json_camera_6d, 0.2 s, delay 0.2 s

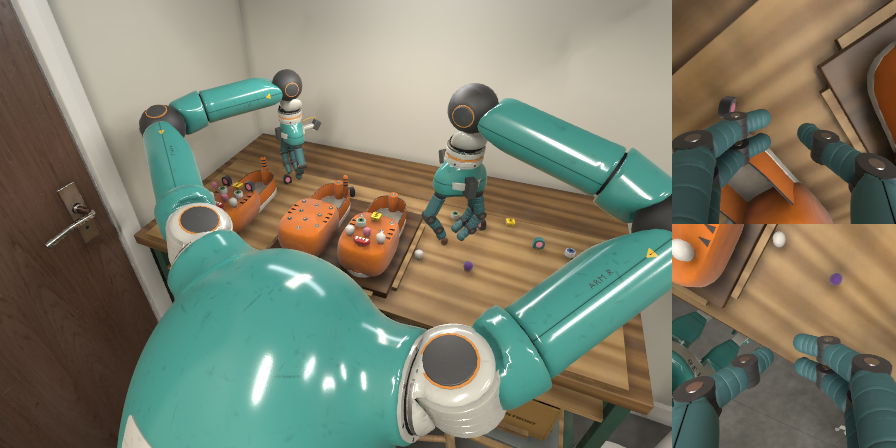R 210 12 761, 3 78 63, 98 -15 14, 16, tips 0 -17 145, 12 16 146, -12 16 147. L -111 -146 1131, 2 78 62, 47 54 -70, 22, tips 0 20 146, 12 -19 147, -12 -19 147. Base. Camera 678, -3 -78 -62
{"right": {"position": [0.210, 0.012, 0.761], "rotation": [-0.205, -0.607, 0.767, 0.978, -0.153, 0.141], "gripper": 0.016, "thumb": [0.000, -0.017, 0.145], "index": [0.012, 0.016, 0.146], "middle": [-0.012, 0.016, 0.147]}, "left": {"position": [-0.111, -0.146, 1.131], "rotation": [0.882, -0.309, 0.356, 0.471, 0.539, -0.698], "gripper": 0.022, "thumb": [0.000, 0.020, 0.146], "index": [0.012, -0.019, 0.147], "middle": [-0.012, -0.019, 0.147]}, "base": [0.000, 0.000, 0.000]}

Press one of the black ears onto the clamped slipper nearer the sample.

{"right": {"position": [0.210, 0.012, 0.761], "rotation": [-0.205, -0.607, 0.768, 0.978, -0.153, 0.141], "gripper": 0.017, "thumb": [0.000, -0.018, 0.145], "index": [0.012, 0.016, 0.146], "middle": [-0.012, 0.016, 0.147]}, "left": {"position": [-0.146, -0.168, 1.186], "rotation": [0.925, -0.255, 0.281, 0.379, 0.570, -0.729], "gripper": 0.022, "thumb": [0.000, 0.020, 0.146], "index": [0.012, -0.019, 0.147], "middle": [-0.012, -0.018, 0.147]}, "base": [0.000, 0.000, 0.000]}
